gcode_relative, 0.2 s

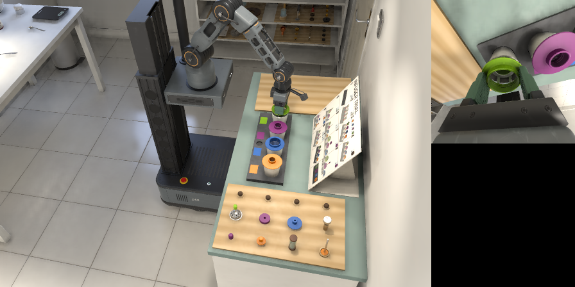R 464 -153 113, 0 -1 -100, -16 -99 1, 58. Base. Camera 541 -1440 1268, -20 65 -73, 97 22 -8

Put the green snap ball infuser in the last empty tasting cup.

G91 G1 X-0.8 Y-0.6 Z-4.2 A0.0 B0.0 C0.0 S52.2
